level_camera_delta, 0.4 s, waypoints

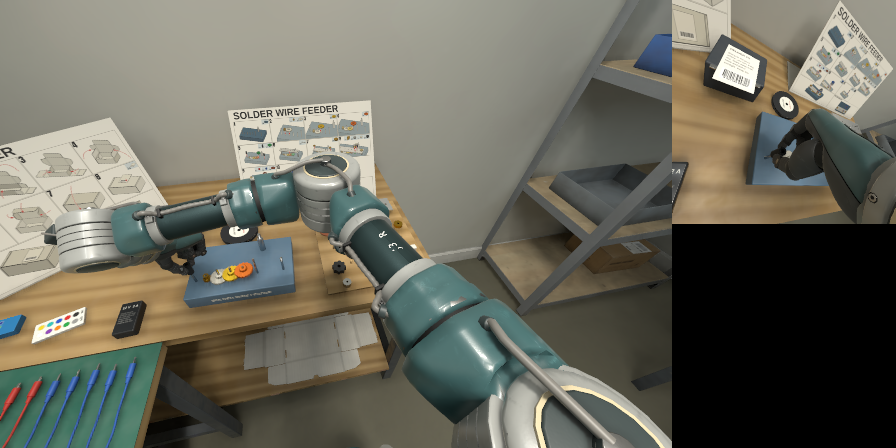R -317 453 339, 0 100 0, 17 0 98, 2, tips 16 34 124, 16 57 125, 6 45 63, -10 43 56, -22 42 51. Base. Head -31 44. Camera 551, 0 70 72, 100 0 0

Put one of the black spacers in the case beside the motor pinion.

R500511500500500500498t502515495i503485494m500500500r500500500l500500500 B500500500 E500500
